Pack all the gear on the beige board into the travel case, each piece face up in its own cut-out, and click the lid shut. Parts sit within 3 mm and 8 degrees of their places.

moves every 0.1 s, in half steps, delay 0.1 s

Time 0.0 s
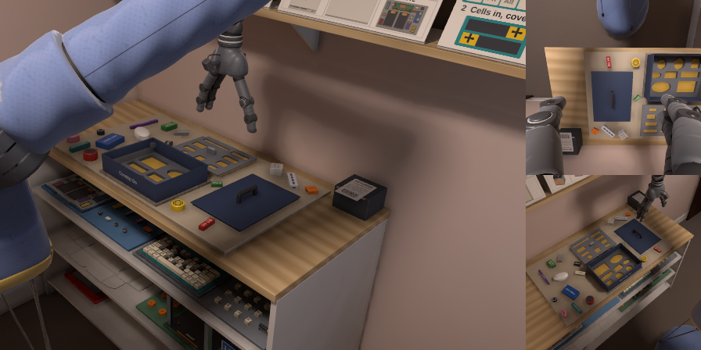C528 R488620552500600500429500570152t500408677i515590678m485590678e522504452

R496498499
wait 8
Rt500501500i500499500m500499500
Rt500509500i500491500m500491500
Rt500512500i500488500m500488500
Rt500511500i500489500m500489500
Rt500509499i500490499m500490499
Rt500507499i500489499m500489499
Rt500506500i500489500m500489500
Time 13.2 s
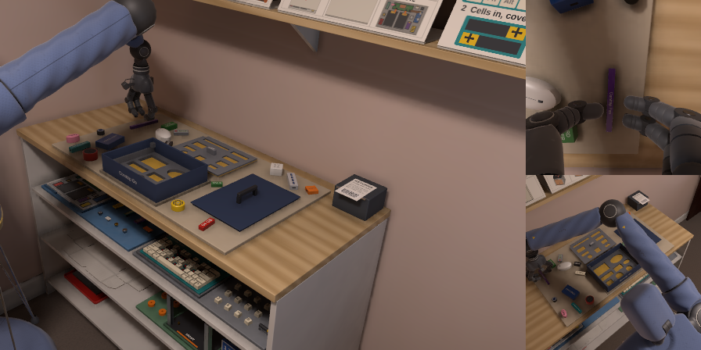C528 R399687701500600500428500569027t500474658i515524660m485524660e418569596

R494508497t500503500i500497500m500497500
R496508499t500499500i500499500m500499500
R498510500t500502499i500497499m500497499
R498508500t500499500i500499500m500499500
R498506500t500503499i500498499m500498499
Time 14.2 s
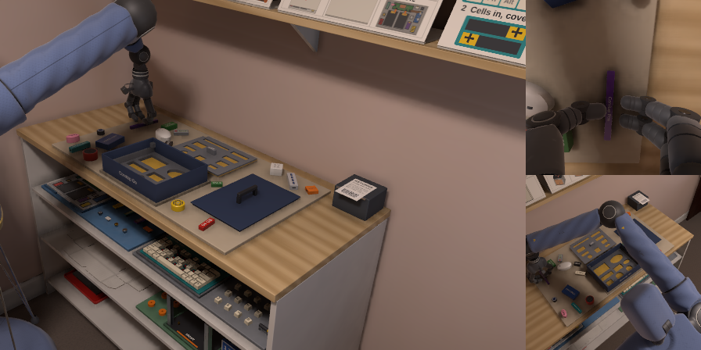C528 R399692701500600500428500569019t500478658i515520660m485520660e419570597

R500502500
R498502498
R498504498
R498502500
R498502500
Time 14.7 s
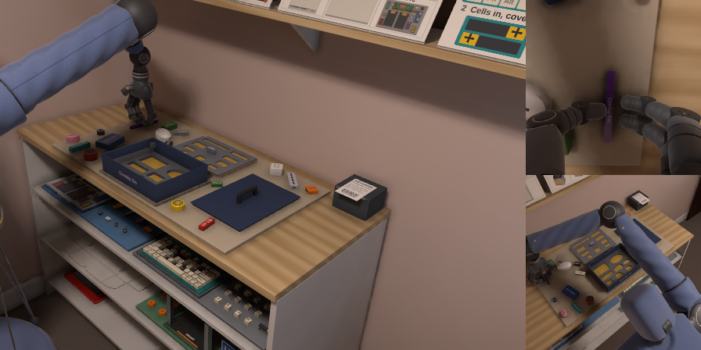C528 R399693701500600501428499569019t500478659i515520660m485520660e419571597

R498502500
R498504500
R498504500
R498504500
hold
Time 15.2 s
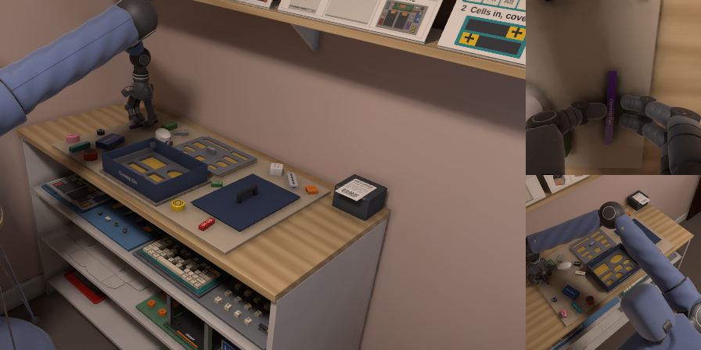C528 R399694701500600500428499569019t500478659i515520660m485520660e419572597

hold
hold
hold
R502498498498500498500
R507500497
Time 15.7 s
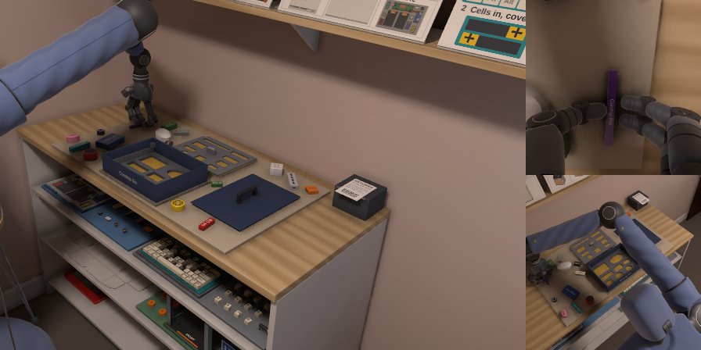C528 R399695701500600500428500569019t500478659i515520660m485520660e419572597

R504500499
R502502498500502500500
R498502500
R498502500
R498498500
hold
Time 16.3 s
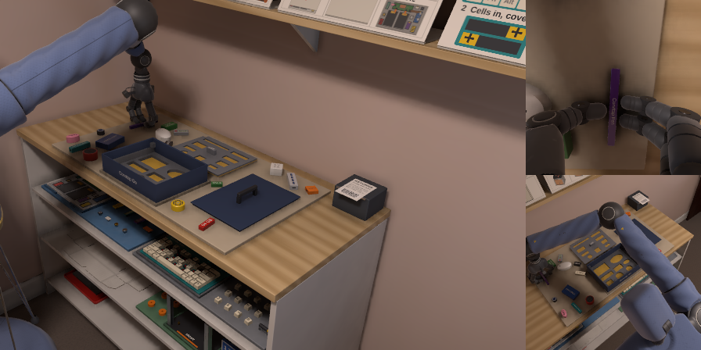C528 R400695701501600500428501570019t500479659i515520660m485520660e419573598

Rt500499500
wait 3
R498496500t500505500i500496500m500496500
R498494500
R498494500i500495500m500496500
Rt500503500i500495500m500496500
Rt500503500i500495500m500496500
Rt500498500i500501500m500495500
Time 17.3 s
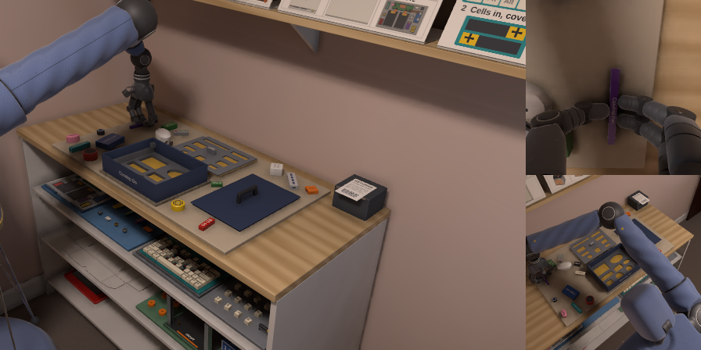C528 R400695701500600500428501570010t500483658i515515660m485516660e419572598

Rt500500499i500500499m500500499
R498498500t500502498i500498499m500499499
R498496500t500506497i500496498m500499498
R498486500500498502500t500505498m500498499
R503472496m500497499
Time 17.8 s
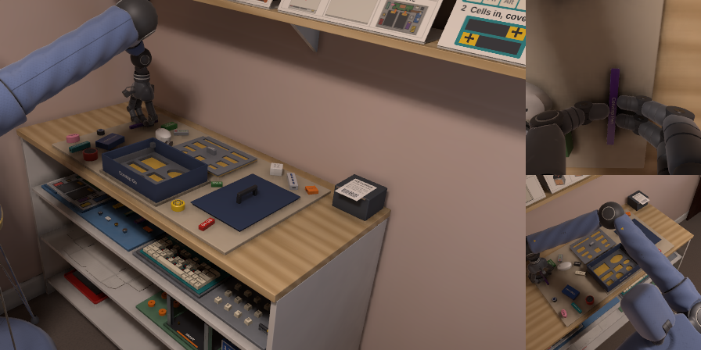C528 R400695701500600500428501570009t500482658i515514660m485514660e419572598

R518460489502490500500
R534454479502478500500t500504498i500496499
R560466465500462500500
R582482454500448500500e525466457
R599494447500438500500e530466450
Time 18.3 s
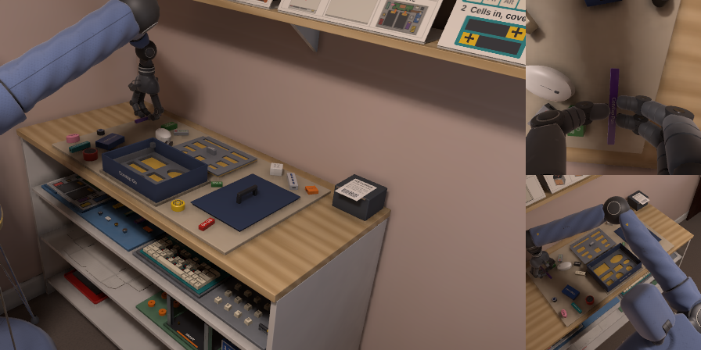C528 R407686697500600500418500557008t500484658i515514660m485514660e422566591

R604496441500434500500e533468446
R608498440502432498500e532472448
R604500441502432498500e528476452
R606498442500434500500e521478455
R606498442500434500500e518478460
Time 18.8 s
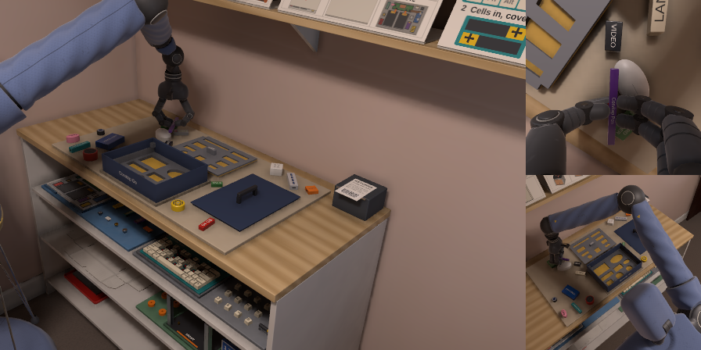C528 R435686682500600501400500501008t500484658i515514660m485514660e430556577

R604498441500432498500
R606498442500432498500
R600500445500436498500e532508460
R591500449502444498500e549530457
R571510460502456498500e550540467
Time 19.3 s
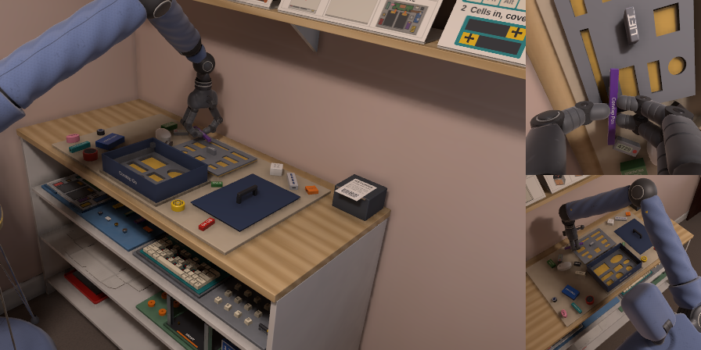C528 R463686666499600501417500444008t500484658i515514660m485514660e436551565

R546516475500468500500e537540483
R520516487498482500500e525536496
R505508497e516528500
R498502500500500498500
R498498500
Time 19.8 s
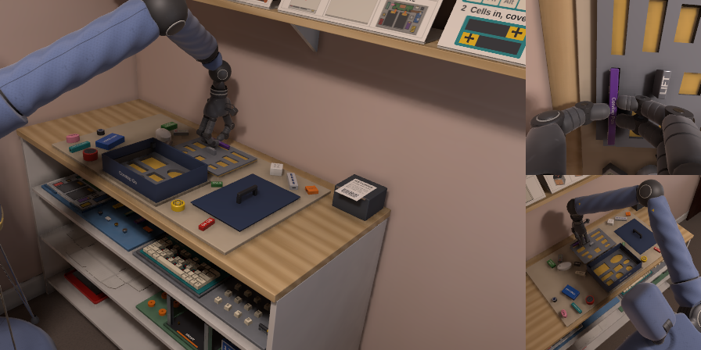C528 R474690659499600501434500425008t500484658i515514660m485514660e445559559

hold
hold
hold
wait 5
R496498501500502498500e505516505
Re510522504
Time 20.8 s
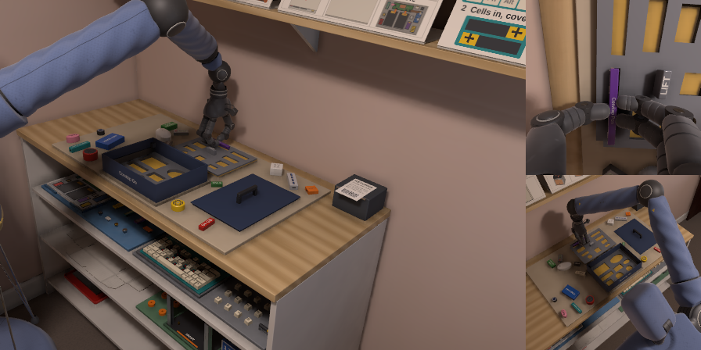C528 R474690659499600501434500425008t500484658i515514660m485514660e445559559

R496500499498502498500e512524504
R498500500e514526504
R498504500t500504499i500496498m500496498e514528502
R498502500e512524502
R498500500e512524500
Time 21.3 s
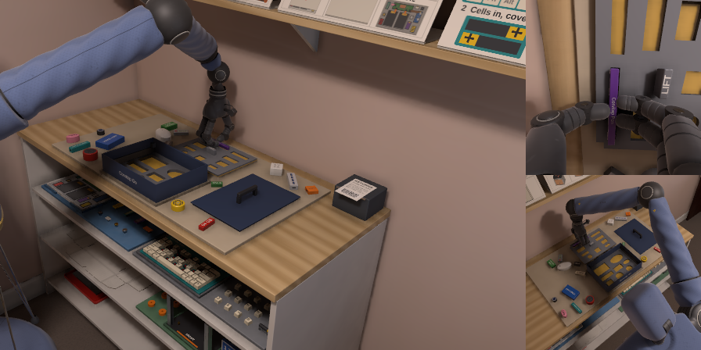C528 R474691659501600500433501426008t500484658i515514660m485514660e448563558

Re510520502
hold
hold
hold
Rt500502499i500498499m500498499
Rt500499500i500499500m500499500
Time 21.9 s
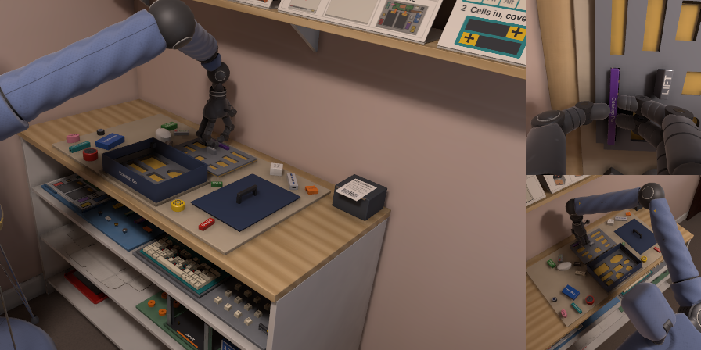C528 R474691659501600500433501426008t500484659i515514660m485514660e449566557

Rt500498500i500502500m500502500
Rt500497500i500503500m500503500
Rt500497500i500504500m500504500
Rm500502500
hold
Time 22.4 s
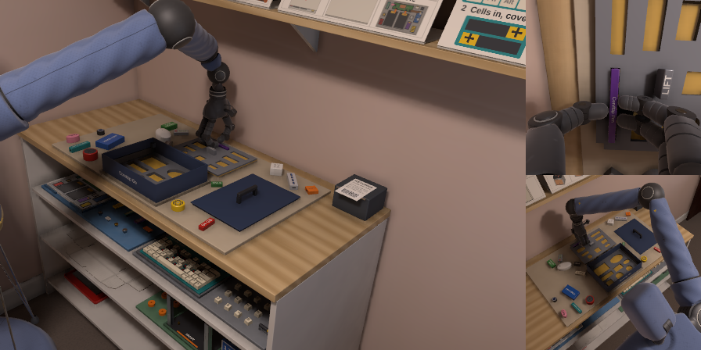C528 R474691659501600500433501426014t500480659i515517660m485517660e449566557

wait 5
R496486499
R496474499e505508497
R498458500e507510493
R498454500t500501500i500501500m500501500e503502494
R498456500e496490501
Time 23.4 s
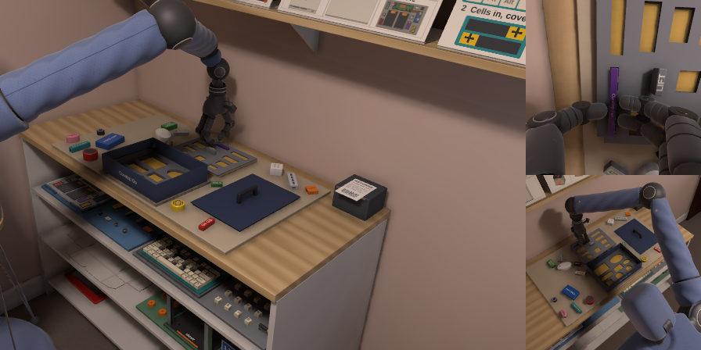C528 R474687659501600501433501426016t500479659i515518660m485518660e450566555

R498466500
R498482500
R498492502
hold
hold
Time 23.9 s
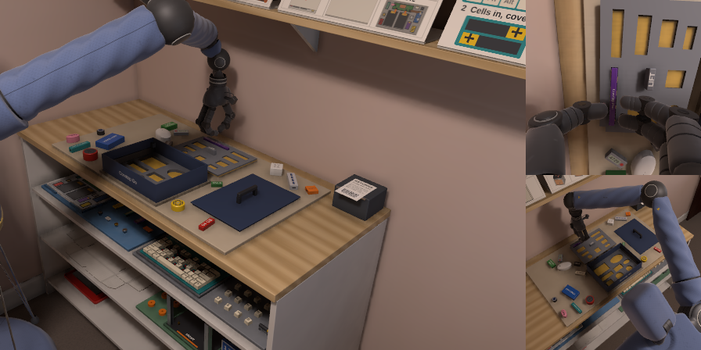C528 R474680659501600500433501426016t500480659i515519660m485518660e449563555

Rt500499500
Rt500491508i500508508m500508508
Rt500472518i500530518m500530518
Rt500449520i500549520m500549520
Rt500442511i500557511m500557511
Rt500455501i500540502m500540502
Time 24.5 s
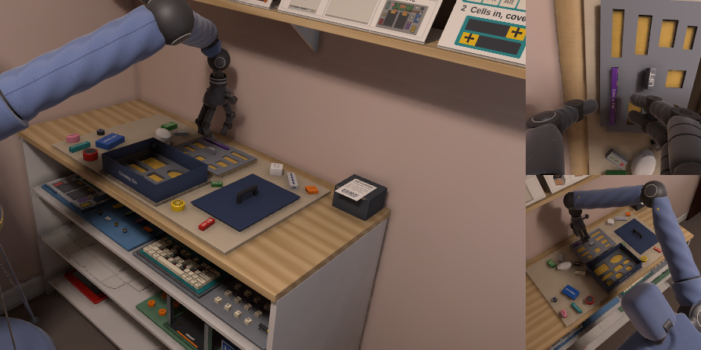C528 R474680659501600500433501426068t500454676i515545678m485545678e449563555

Rt500476496
Rt500490497i500512497m500512497
Ri500507498
Rt500503499i500500498m500499498
R498496500t500512499i500490499m500489499
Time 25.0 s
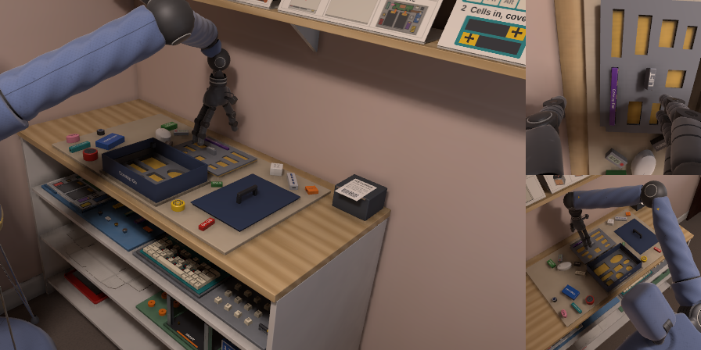C528 R474680659501600500433501426152t500408677i515589679m485589679e449563555

R501494496500502498500t500511500i500489500m500489500
R507492491500504498500t500511500i500489500m500489500
R515490484500506500500t500508500i500489500m500488500
R526490476500510500500t500507500i500489500m500489500
R533494471500512500500t500506500i500489500m500489500
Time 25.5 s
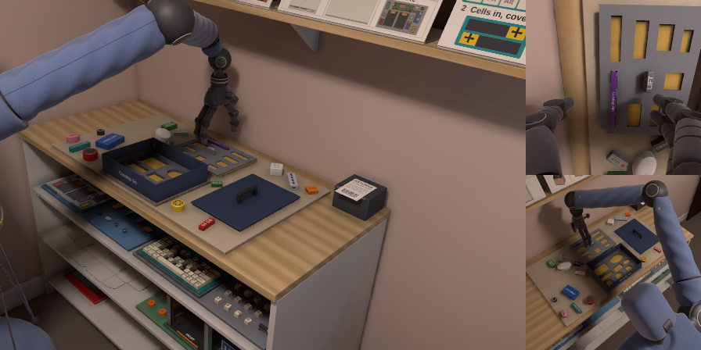C528 R476679658501600500431501428128t500424677i515574679m485573678e450562553

R535496467500512500500t500506500i500489500m500488500
R538496465500514500500t500507500i500489500m500488500
R538496463500514500500t500508500i500489500m500488500
R538498465500514500500t500508500i500489500m500488500
R538498465500514500500t500509500i500489500m500488500
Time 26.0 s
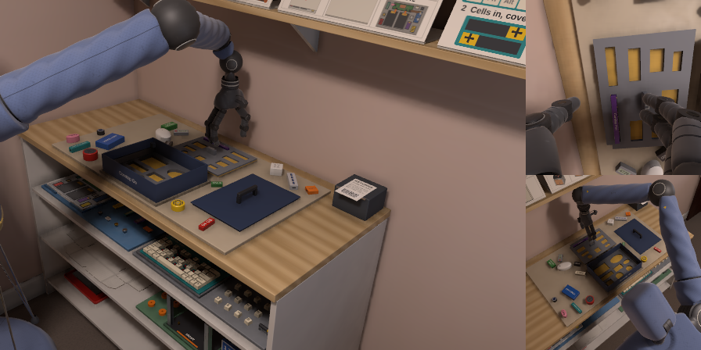C528 R486678649501600501423501437100t500434677i515557678m485556678e454564545

R538498465498512500500t500509500i500489500m500488500e508506485
R538498463498512500500t500509500i500488500m500489500e508506485
R538500465500514498500t500509500i500490500m500495500e511510483
R538500465500514498500t500509500i500495500m500496500
R538498465500514500500t500511500i500497500
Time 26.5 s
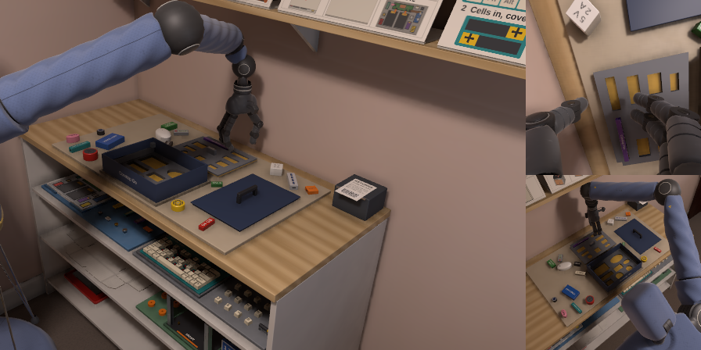C528 R497679639501600500415501447071t500447677i515541678m485540678e457564539

R538496465500514500500t500511500
R538498465500514500500t500502499i500496499m500496499
R538498463500514500500t500503500i500499500m500499500
R540498464498514500500t500503499i500498499m500498499
R538498465498514498500t500507499i500497499m500497499
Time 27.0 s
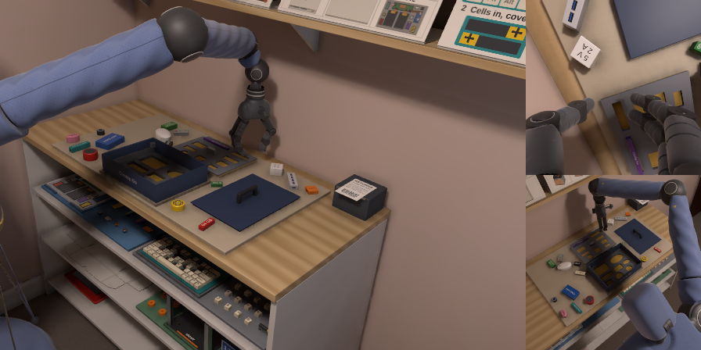C528 R507679630500600501409501458057t500457677i515537678m485536678e460567532

R538498465500514498500t500501500i500499500m500501500
R538498463500514500500t500500501i500501501
R538498463500512500500t500499501i500502501
R538500465500512500500e507510495
R538498465500514500500
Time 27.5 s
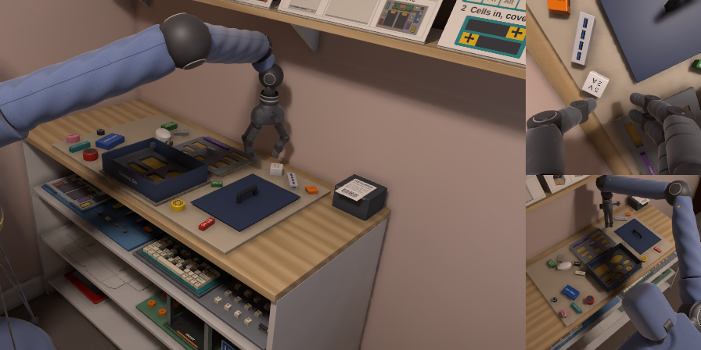C528 R518679620500600500405500469054t500461677i515537678m485537678e462569527

R538498465498514500500
R538500465498514498500
R537498467500514498500
R536498465500514500500
R538498463500514500500
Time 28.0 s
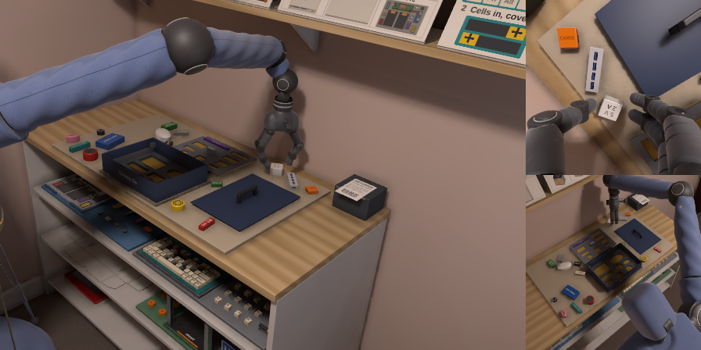C528 R529680611501600500402501482054t500461677i515537678m485537678e464571523

R538500465500512498500
R535502469500512498500
R526504474500510500500
R519506481498508500500
R512506488
